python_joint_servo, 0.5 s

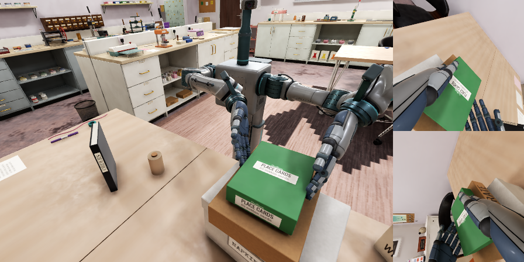R joints 103 -13 92 56 50 28 -17, 596 375 1211, 12 97 19, 82 1 -57, 26, tips 56 104 74, 27 140 92, 4 150 97, -18 143 91, -40 121 80. L joints 95 74 118 68 82 91 -131, 611 436 1193, 38 -87 -32, -66 -49 57, 26, tips 55 -104 75, 27 -140 92, 4 -150 96, -18 -142 92, -40 -121 81. Torso joints 762. Camera 979 507 1459, -61 -57 -55, -66 75 -6
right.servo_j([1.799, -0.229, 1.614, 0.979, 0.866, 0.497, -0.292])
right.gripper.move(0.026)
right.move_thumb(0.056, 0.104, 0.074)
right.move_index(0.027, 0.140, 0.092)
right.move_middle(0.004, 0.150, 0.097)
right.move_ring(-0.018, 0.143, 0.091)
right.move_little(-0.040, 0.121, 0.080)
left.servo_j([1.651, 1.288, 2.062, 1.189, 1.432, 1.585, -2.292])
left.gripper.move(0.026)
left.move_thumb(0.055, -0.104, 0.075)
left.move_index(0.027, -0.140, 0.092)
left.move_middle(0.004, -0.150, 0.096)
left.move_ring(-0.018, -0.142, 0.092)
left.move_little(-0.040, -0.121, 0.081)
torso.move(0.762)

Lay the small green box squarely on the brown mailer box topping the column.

right.servo_j([1.767, -0.206, 1.621, 1.010, 0.854, 0.448, -0.279])
right.gripper.move(0.023)
right.move_index(0.026, 0.140, 0.093)
right.move_middle(0.003, 0.144, 0.103)
right.move_ring(-0.019, 0.133, 0.101)
left.servo_j([1.633, 1.276, 2.061, 1.150, 1.485, 1.588, -2.342])
left.gripper.move(0.010)
left.move_thumb(0.055, -0.104, 0.074)
left.move_index(0.026, -0.139, 0.093)
left.move_middle(0.004, -0.137, 0.109)
left.move_ring(-0.016, -0.134, 0.100)
left.move_little(-0.040, -0.120, 0.080)
